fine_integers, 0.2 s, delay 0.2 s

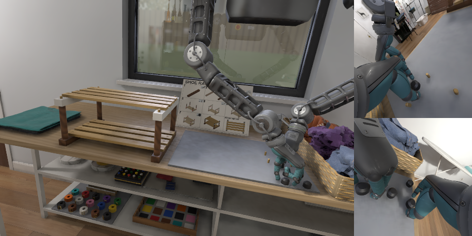R 288 126 26, 0 1 -100, 37 93 0, 23, tips 15 21 124, 15 74 126, 6 43 74, -10 40 66. L 165 141 25, 0 0 -100, -89 45 0, 23, tips 15 -20 125, 15 -74 125, 6 -43 74, -10 -41 66. Base. Camera 986 -157 426, -94 -17 -31, -20 98 8
28830,12584,2564,-5921,-30812,-91,2289,1517,2064,12449,1542,7358,12563,587,4348,7420,-990,4039,6580,16493,14101,2537,-16508,26729,-79,2348,1485,-1991,12459,1522,-7365,12542,583,-4313,7418,-984,-4065,6587,0,0,0

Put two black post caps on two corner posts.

28842,12547,2569,-5929,-30812,-79,1255,1523,2792,12451,1549,6498,12573,582,4339,7486,-988,4040,6571,16470,14127,2557,-16511,26725,-71,1339,1491,-2766,12462,1532,-6650,12549,578,-4331,7430,-982,-4065,6578,0,-23,0
